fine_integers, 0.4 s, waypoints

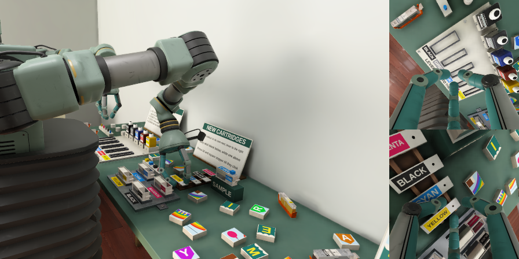R 459 -103 28, 0 -50 -86, -87 -43 25, 32, tips 0 -24 146, 21 12 147, -21 12 146. L 396 383 129, 0 0 -100, 100 -2 0, 17, tips 0 16 147, 14 -8 147, -14 -9 146. Base. Camera 42 -746 390, 56 79 -26, 82 -56 5
45866,-10265,2791,23040,-13337,3537,3209,0,-2403,14650,2063,1202,14694,-2113,1184,14636,39572,38317,12881,22372,22027,-1,1695,0,1648,14667,1446,-831,14674,-1386,-851,14638,0,0,0

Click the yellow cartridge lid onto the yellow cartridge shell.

45896,-10220,2737,23050,-13329,3539,2376,0,-2010,14650,1793,1042,14647,-1713,984,14636,39565,38302,12889,22373,22031,9,1706,0,1625,14657,1422,-859,14643,-1378,-856,14643,-2,2,-2
